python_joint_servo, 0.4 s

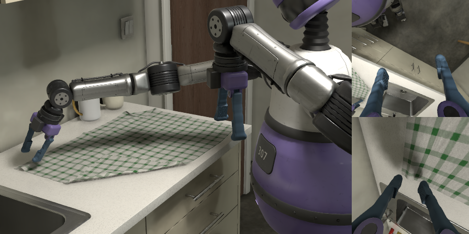R joints 75 26 -64 36 58 -62 -34, 765 -384 55, 47 -8 -88, -59 71 -38, 36. L joints 121 53 -83 119 -57 108 -108, 341 232 328, 0 0 -100, 0 100 0, 100. Torso joints 291. Camera 698 1293 763, -21 -91 -35, -97 23 -2
right.servo_j([1.309, 0.454, -1.124, 0.629, 1.016, -1.090, -0.592])
right.gripper.move(0.036)
left.servo_j([2.113, 0.933, -1.450, 2.075, -0.995, 1.878, -1.887])
left.gripper.move(0.100)
torso.move(0.291)

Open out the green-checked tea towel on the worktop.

right.servo_j([1.244, 0.679, -1.103, 1.043, 1.107, -1.360, -0.576])
left.servo_j([2.114, 0.934, -1.449, 2.076, -0.994, 1.879, -1.888])
